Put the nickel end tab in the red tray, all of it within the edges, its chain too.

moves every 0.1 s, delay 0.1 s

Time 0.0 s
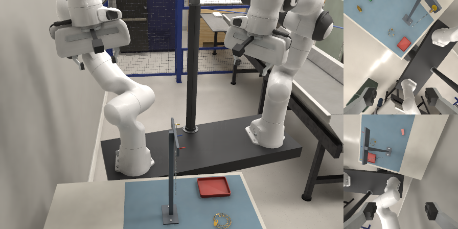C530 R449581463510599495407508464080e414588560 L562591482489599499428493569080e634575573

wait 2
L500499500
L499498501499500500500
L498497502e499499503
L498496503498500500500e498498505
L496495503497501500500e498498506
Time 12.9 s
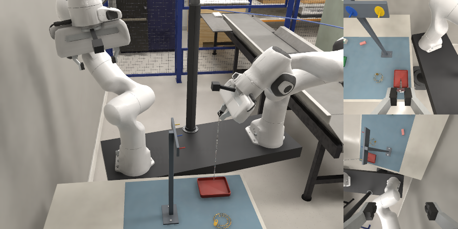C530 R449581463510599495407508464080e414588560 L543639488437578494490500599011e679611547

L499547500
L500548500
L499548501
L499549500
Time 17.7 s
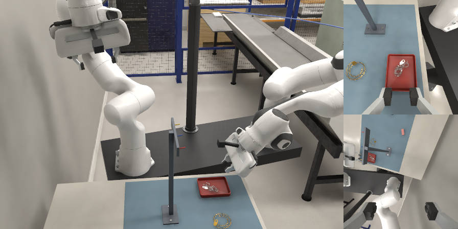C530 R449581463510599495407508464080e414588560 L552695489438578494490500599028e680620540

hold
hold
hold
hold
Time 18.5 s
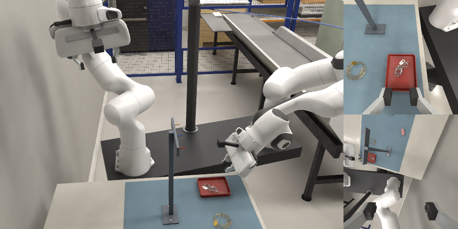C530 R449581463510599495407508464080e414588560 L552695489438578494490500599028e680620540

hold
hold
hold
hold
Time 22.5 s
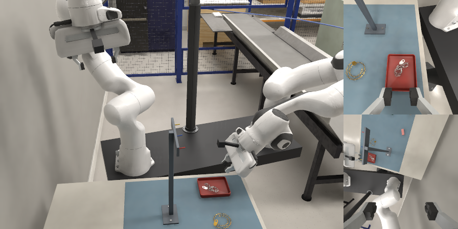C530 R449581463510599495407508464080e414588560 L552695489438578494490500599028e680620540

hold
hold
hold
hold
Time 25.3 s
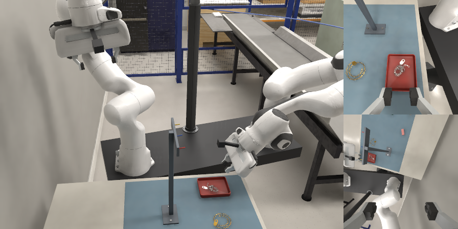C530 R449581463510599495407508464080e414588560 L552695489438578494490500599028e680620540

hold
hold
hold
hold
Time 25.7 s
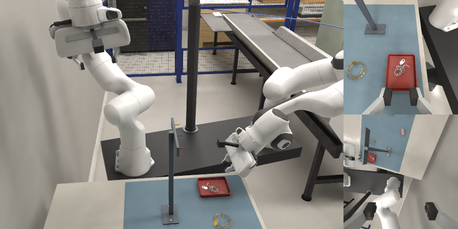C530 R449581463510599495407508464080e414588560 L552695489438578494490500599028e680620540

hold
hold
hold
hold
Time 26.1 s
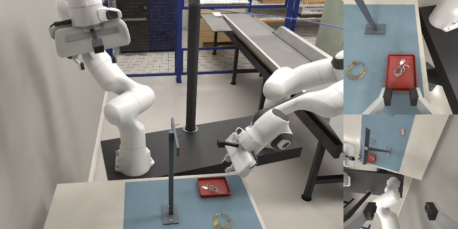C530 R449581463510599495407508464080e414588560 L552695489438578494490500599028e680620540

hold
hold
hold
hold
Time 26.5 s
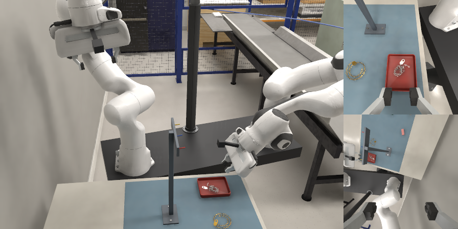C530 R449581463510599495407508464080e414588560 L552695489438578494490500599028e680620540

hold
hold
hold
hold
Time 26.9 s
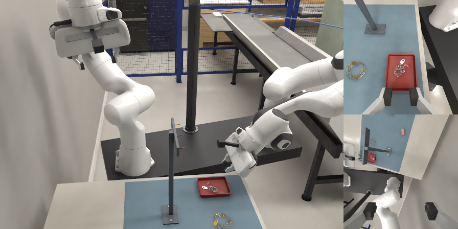C530 R449581463510599495407508464080e414588560 L552695489438578494490500599028e680620540

hold
hold
hold
hold
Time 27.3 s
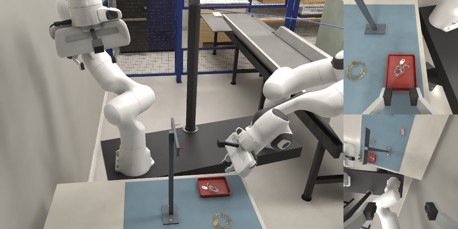C530 R449581463510599495407508464080e414588560 L552695489438578494490500599028e680620540

hold
hold
hold
hold
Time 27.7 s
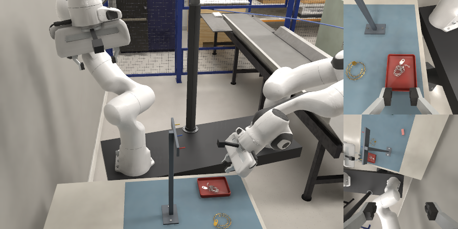C530 R449581463510599495407508464080e414588560 L552695489438578494490500599028e680620540

hold
hold
hold
hold
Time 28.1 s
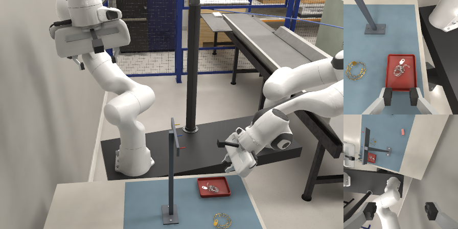C530 R449581463510599495407508464080e414588560 L552695489438578494490500599028e680620540

hold
hold
hold
hold
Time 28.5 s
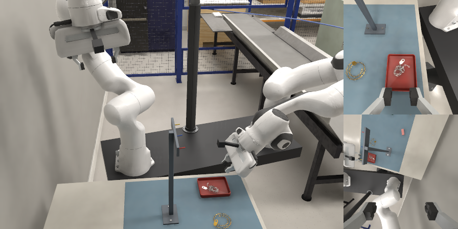C530 R449581463510599495407508464080e414588560 L552695489438578494490500599028e680620540

hold
hold
hold
hold
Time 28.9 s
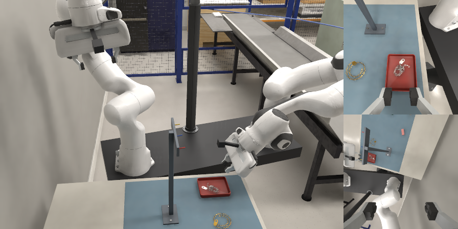C530 R449581463510599495407508464080e414588560 L552695489438578494490500599028e680620540

hold
hold
hold
hold
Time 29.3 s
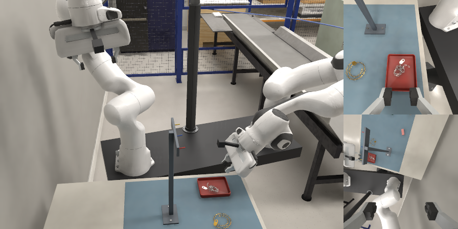C530 R449581463510599495407508464080e414588560 L552695489438578494490500599028e680620540

hold
hold
hold
hold
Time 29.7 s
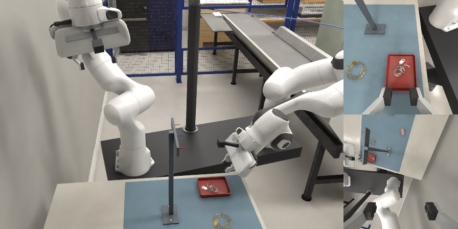C530 R449581463510599495407508464080e414588560 L552695489438578494490500599028e680620540

hold
hold
hold
hold
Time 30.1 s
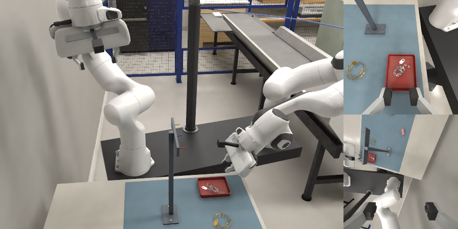C530 R449581463510599495407508464080e414588560 L552695489438578494490500599028e680620540

hold
hold
hold
hold
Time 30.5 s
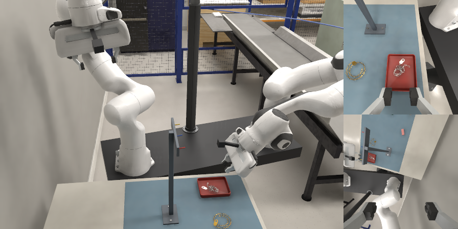C530 R449581463510599495407508464080e414588560 L552695489438578494490500599028e680620540

hold
hold
hold
hold
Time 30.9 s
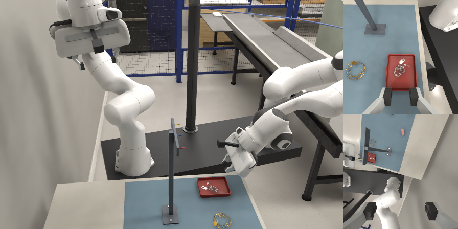C530 R449581463510599495407508464080e414588560 L552695489438578494490500599028e680620540

hold
hold
hold
hold
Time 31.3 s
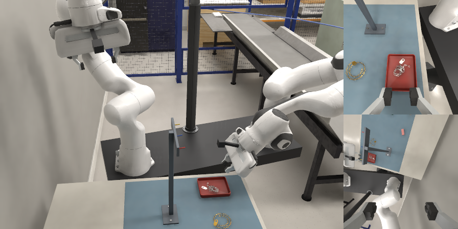C530 R449581463510599495407508464080e414588560 L552695489438578494490500599028e680620540

hold
hold
hold
hold
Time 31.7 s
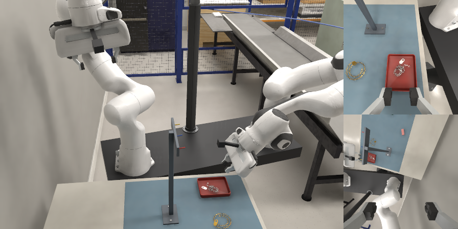C530 R449581463510599495407508464080e414588560 L552695489438578494490500599028e680620540

done
